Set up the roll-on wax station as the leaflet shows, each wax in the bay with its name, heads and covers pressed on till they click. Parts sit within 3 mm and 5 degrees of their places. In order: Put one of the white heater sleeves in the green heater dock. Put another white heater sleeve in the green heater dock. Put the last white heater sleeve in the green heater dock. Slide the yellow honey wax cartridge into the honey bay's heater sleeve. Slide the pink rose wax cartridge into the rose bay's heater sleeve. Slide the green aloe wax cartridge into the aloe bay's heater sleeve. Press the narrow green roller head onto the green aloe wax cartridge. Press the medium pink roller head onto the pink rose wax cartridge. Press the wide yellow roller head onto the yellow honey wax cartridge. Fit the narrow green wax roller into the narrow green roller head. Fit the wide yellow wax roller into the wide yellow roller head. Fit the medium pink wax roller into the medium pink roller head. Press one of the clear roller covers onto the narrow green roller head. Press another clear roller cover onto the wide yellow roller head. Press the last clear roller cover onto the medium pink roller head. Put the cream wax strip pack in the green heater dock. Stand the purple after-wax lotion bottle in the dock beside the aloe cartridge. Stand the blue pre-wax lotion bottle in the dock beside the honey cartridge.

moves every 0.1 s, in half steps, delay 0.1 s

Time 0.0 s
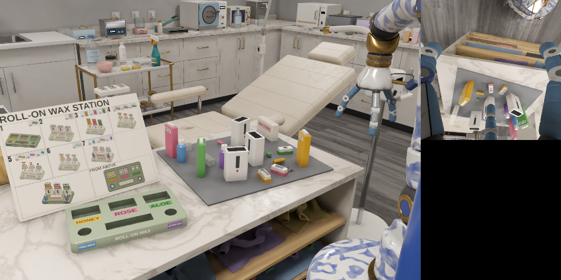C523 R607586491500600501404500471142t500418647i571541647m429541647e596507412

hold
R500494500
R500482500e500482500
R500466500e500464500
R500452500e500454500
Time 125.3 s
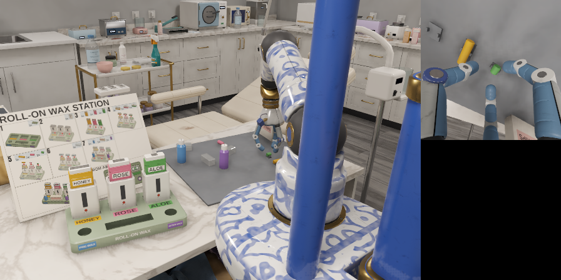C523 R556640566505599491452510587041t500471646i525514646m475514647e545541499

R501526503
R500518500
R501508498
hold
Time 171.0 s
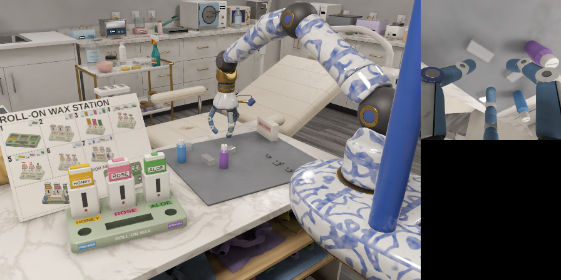C523 R516627571500600501430501428052t500467646i529517646m470517647e559526514

R516552518
R505530504502502501500
hold
R500500500
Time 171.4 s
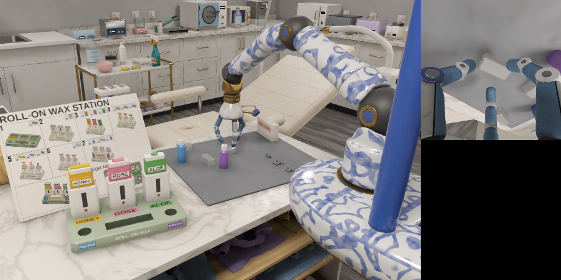C523 R520637576501600500426500433052t500467646i529517646m470517647e560534518

hold
R500502500t500502500i498499500m503498500
R499516502500498500500t500504500i496498500m504497500
R499530502500496500500t500504500m504497500
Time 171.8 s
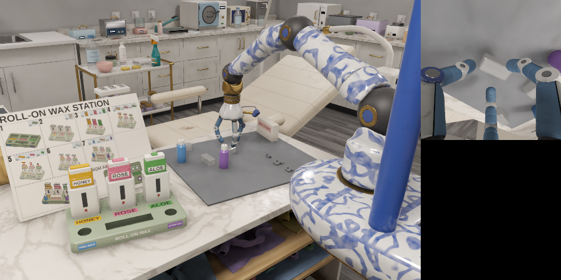C523 R520638576500600500426500433051t500467646i529517646m471517647e560534518

R499536502500496500500t500504500i496498500m505497500
R499532502t500504500i496497500m505498500
R500518500t500504500i496497500m505498500
R500508500t500504500i496497500m505497500
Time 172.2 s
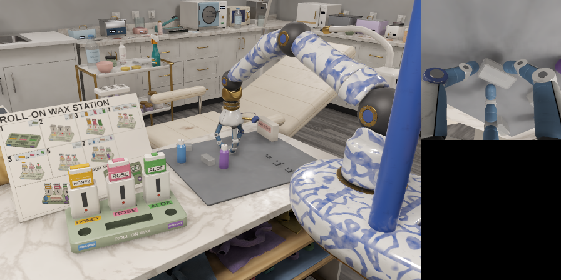C523 R520644576500600500427500431040t500472646i525515646m476513647e559538520

Rt500504500i496498500m504497500
Rt500504500i496498500m505497500
Rt500501500i498499499m503498499
Rt500504498i493496497m507496496
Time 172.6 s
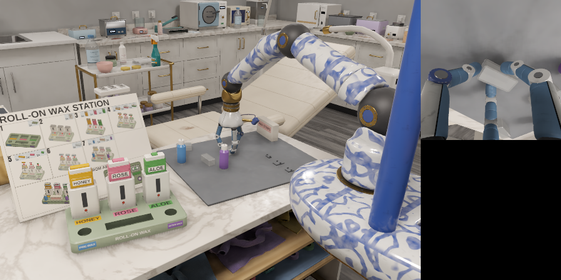C523 R520645576500600500427500431032t500476647i522512647m480511647e559539520

Rt500507497i489494495m511494494
R500498500t500508496i489494495
R500486500
R500474500t500507497
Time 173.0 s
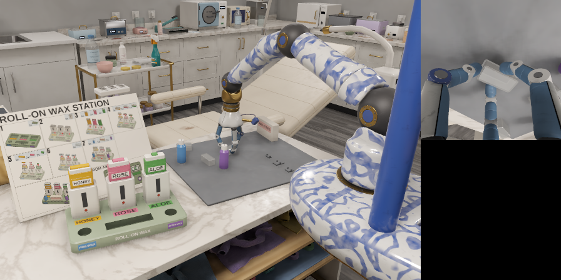C523 R520645576500600500427500431030t500477646i521511646m481511646e559539520

R500464500
R500460500
R500472500
hold
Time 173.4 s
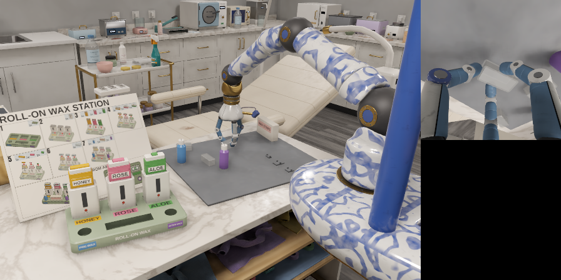C523 R520638576500600500427500431029t500477646i521511646m481511646e560535519

hold
hold
R497472492
R490446483
R475434458500504500500
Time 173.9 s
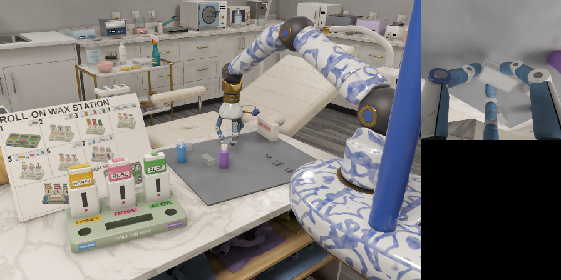C523 R519634576500600500427500431029t500477646i521511646m481511646e560530517

R458436436500508500500
R449442418498510499500e477444444
R445450412498510499500
R445458412498510499500
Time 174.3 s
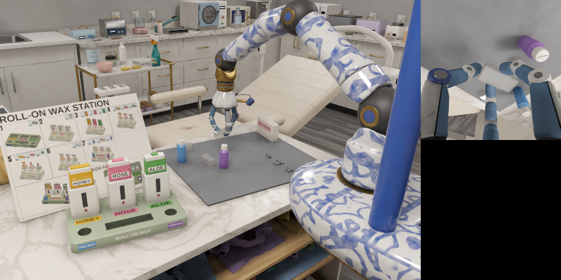C523 R512622564500600500424500435029t500477646i521511646m481511646e558521509

R444460410498510499500
R442462409498510499500
R442464409498512499500
R442464409498512499500
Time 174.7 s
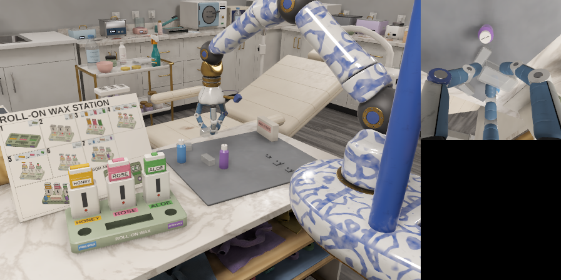C523 R500614545500600500419500441029t500477646i521511646m481511646e553513498

R444462410500510500500
R444462410500510500500
R443462407498510499500
R443462411498510499500
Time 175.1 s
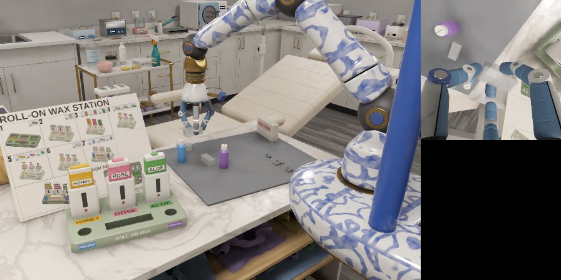C523 R488606526500600500415500448029t500477646i521511646m481511646e549508487

R444462410498512499500
R442462409500512500500
R444466410500510500500
R442470409498510499500
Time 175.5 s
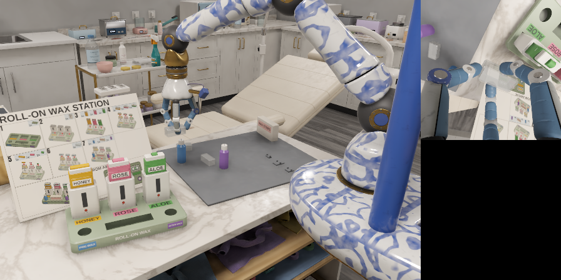C523 R474597504501600500410500456029t500477646i521511646m481511646e544507475

R444480414498510499500
R456498432500508500500
R475516456500504500500
R489516480
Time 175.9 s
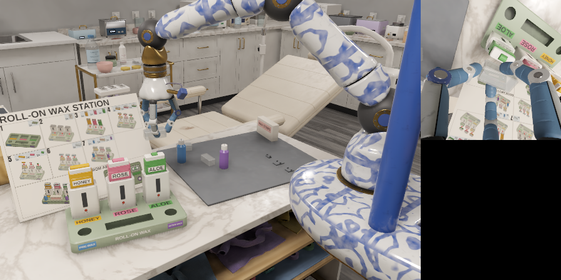C523 R464594488501600500408501462029t500477646i521511646m481511646e538510470

hold
hold
hold
R509518500501502503500
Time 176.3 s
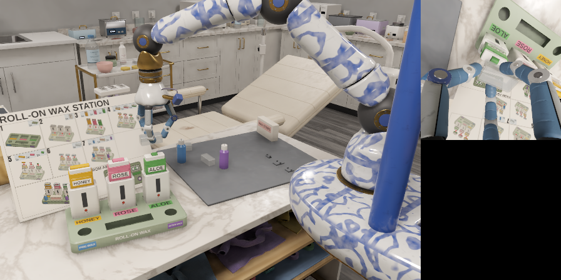C523 R463596487501600499408501462029t500477646i521511646m481511646e538510470

R514534498500502504500
R512536497
R505530498
R502524501
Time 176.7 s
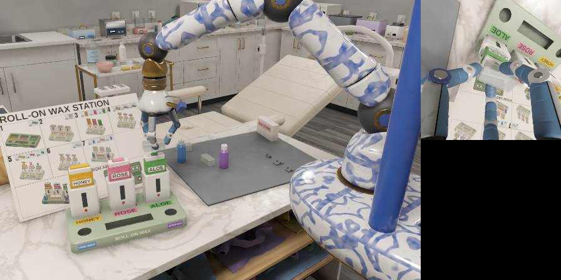C523 R465602486499600499407499463029t500477646i521511646m481511646e538510470

R502518501
R500514500
R500514500
hold
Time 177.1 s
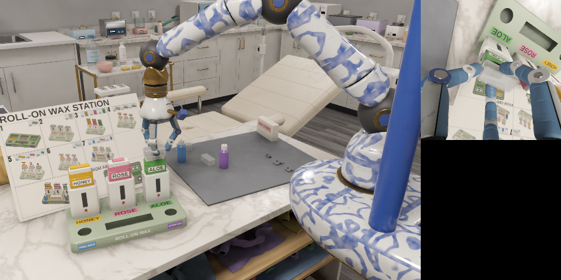C523 R465606486499600499407499463029t500477646i521511646m481511646e538511470

hold
Ri489495495m510496496
hold
R500500500t500510496i485493493m514493493
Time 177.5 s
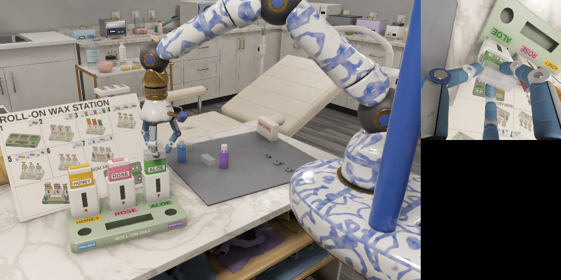C523 R465607486499600499407499463029t500477646i521511646m481511646e537511470

Rt500520491i473486484m526486484
Rt500530483i463480471m537480471
R500506500i462480470m537480470
R500514500
R500518500
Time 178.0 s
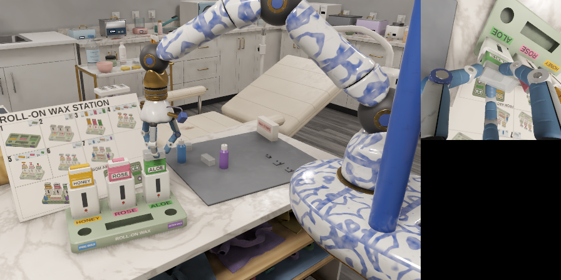C523 R465608486499600499407499463026t500479645i519511645m482510645e537511470

R501522498i463480471
R500528500
R498530499t500528483i464480473m536479471
R498530499501500498500
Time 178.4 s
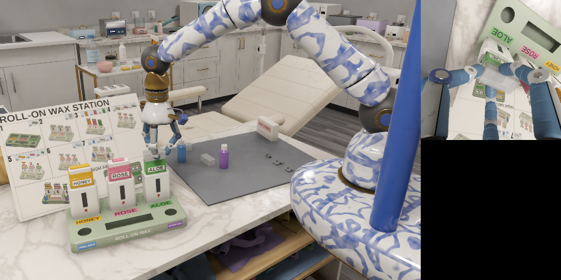C523 R465609487498600499407498463026t500480644i519511644m482510645e537511471

hold
R499518497
R499508497
R498508499
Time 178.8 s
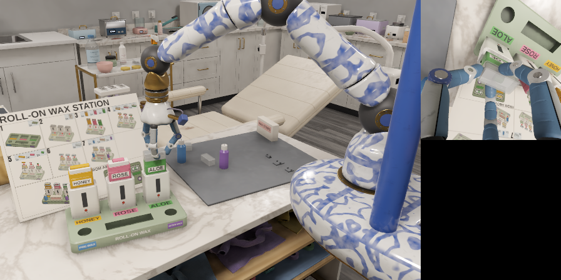C523 R465608486499600500407499463026t500479644i519510644m482509645e537511470

R500508500
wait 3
R500504500t500523488i469483479m531483478
R498500499t500517492i476487486m525486485
R498492499t500513494i480489490m520489489
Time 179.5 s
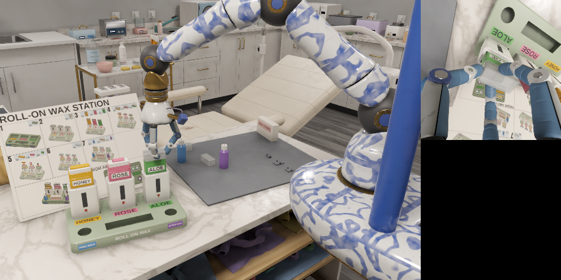C523 R465608486499600500407499463026t500479644i519510645m482510645e537511470

R500486500t500511495i483491492m517491491
R500480500t500510496i486493493m515492492
R502480501t500508497i487494494m513493494
Ri488494495m512494495
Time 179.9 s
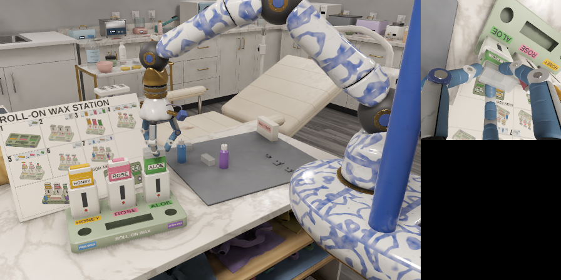C523 R465605486499600500407499463028t500478645i520510646m481510646e538511470

R500494500t500507498i489495496m511495495
Ri490495496
Rt500507498m510495495
Rt500506498
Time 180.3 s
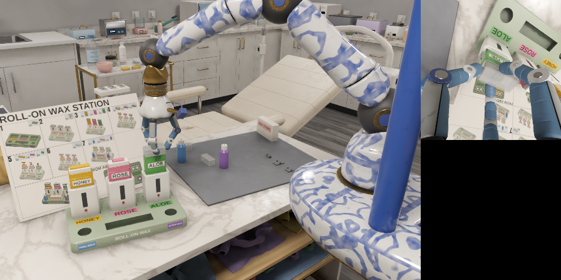C523 R465604486499600500407499463029t500477646i521511646m481510646e538510470

Ri490496496m510495496
Ri491496496
R500504500m509496496
R500512500
